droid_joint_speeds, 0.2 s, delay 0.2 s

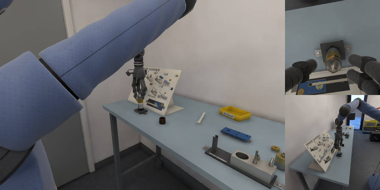R joints 122 7 -108 92 -75 31 102, 738 130 122, 0 0 -100, 30 95 0, 55, tips 0 -40 176, 15 38 178, -15 38 178. Torso joints 533. Base. Camera 141 -574 389, 63 72 -28, 74 -67 -3

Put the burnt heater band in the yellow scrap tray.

[0.23, 0.03, -0.16, 0.08, 0.19, 0.14, -1.57, 0.63, 0.000, 0.000, 0.000, 0.000, 0.000, 0.000, 0.000, 0.000, 0.000, 0.005, 0.000, 0.000, 0.00]
